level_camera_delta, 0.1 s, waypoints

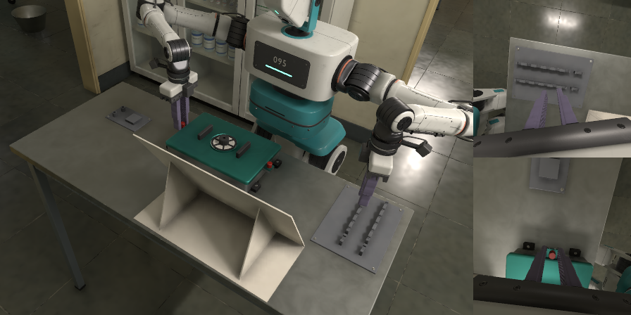R -141 807 1079, 0 100 0, 55 0 84, 26. L 368 752 722, 0 100 0, -27 0 -96, 23. Base. Camera 1714, 3 66 75, 100 -5 0

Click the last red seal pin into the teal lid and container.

R500485500500500500500 L500500500501500500501 B500500500
